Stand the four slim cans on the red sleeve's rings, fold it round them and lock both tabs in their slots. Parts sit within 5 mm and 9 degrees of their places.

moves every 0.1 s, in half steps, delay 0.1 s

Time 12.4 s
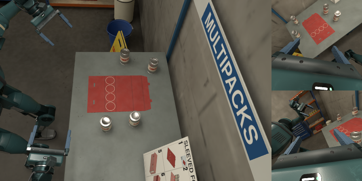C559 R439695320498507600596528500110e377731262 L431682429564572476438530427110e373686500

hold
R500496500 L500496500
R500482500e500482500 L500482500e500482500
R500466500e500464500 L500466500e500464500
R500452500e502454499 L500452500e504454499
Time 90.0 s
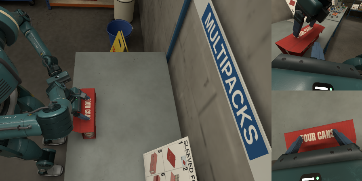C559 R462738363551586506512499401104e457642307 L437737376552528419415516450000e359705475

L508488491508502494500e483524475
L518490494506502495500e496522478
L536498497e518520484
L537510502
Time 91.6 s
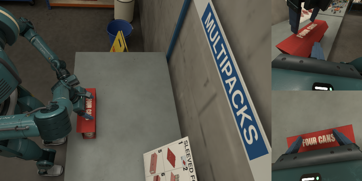C559 R469737363550587505511500401104e457640305 L446744375552530420415523453000e364713469

R494514499 L508512501
R492512499 L511514501
L511510501
R494514499 L511504501
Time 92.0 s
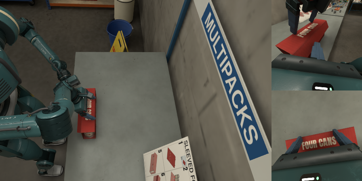C559 R469738364551586505511499401104e457642305 L447745375552530420415523453000e365713469

L511500501
L514498502
L516496501
L517496502
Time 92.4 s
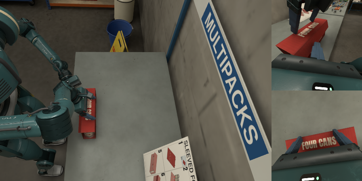C559 R470738364551586505511499401104e457642306 L448745375551531420414523454000e366713469

L515500503
L515504503
L514504502
L514504502
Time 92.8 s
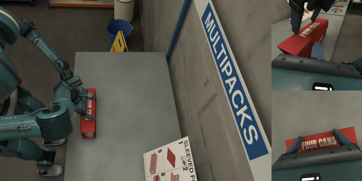C559 R470738364551586505511499401104e457642306 L450746375551531420414522454000e367714468

L514502502
L512502503
R494514499501500504500 L511502501
L500500500
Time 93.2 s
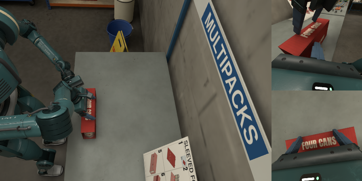C559 R469738364551586505511499401104e457642306 L452746375551531420414523454000e368714468

L480498500
L473498498
L480498497
hold
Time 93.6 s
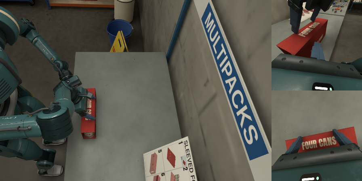C559 R469738364551586505511499401104e457642306 L448746375552530420415523453000e365713469

hold
hold
R493500498 L486498508
R492484496 L472494519500500500526
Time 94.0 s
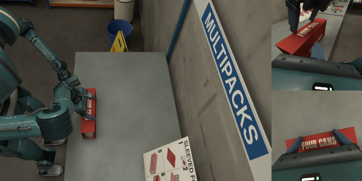C559 R469738364551586505511499401104e457642306 L447745375552530420415523453000e365713469

R486460485e493464481 L469484532e488454540
R482440476e487448470 L475474542500500500540
R478434469e484444459 L478470550500500500540
R476432466e480444457 L482466552500500500540
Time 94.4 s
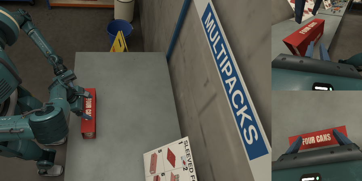C559 R466729360550587505511500401104e455635302 L441741383552531420415523453025e362705476

R474432467e477446454 L484466551500500500540
R476438468e474452457 L485468547500500500540
R487460480e482470473 L492480532500500500532
hold
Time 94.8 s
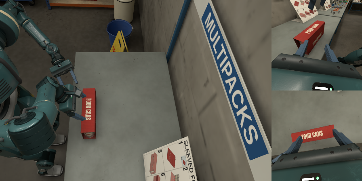C559 R461715353550587505511500401104e451624292 L438734393552531421415523453061e353695481

hold
hold
hold
hold
L498502501
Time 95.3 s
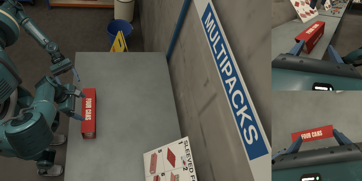C559 R461715353550587505511500401104e450623291 L438734394552531421415523453080e352694481

hold
hold
hold
hold
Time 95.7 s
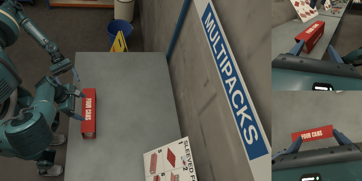C559 R461715353550587505511500401104e450623291 L437734394552531421415523453080e352694481

hold
hold
hold
hold
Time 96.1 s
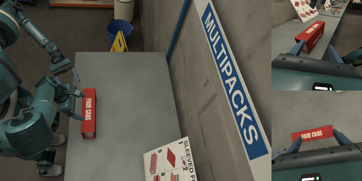C559 R461715353550587505511500401104e450623291 L437734394552531421415523453080e352694481

hold
hold
hold
hold
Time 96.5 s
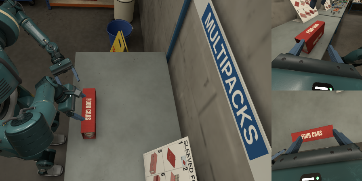C559 R461715353550587505511500401104e450623291 L437734394552531421415523453080e352694481

done
